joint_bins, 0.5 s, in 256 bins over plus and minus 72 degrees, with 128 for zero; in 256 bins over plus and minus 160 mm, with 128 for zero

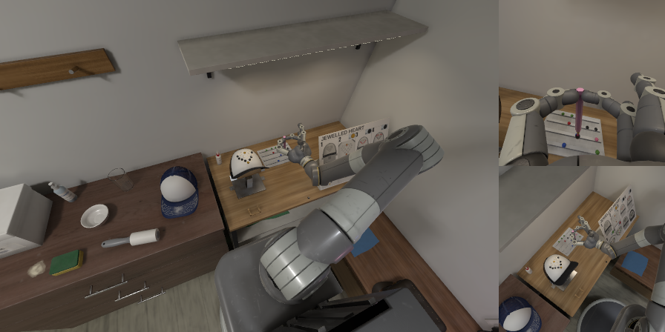R joints 77 69 29 112 -48 -72 93, 621 -322 977, 100 6 -6, 7 -99 15, 3, tips 0 -17 158, 30 94 176, 0 9 161, -30 95 177. Torso joints 849. Camera 9 128 1710, 56 -23 -80, -38 -93 0

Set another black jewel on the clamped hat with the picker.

123 94 130 137 92 138 172 0 128 128 128 128 128 128 128 128 128 128 128 128 127
